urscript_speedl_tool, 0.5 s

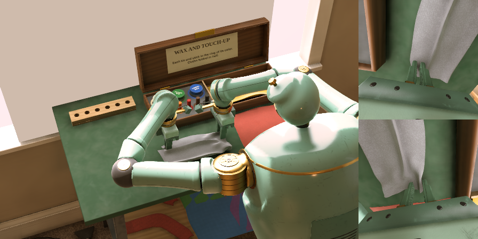R 129 1458 1348, 0 100 -2, -34 2 94, 22. L -64 1458 1290, 1 100 -3, 33 -3 -94, 9. Base. Camera 2272, -1 72 70, 100 2 0

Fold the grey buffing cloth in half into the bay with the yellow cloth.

speedl(in_tool([0.000, 0.006, -0.001, 0.00, 0.01, -0.01]), a=5) # right
rq_move(227) # right
speedl(in_tool([0.000, 0.000, 0.000, 0.00, 0.00, 0.00]), a=5) # left
rq_move(243) # left
set_base([0.000, 0.000, 0.000])
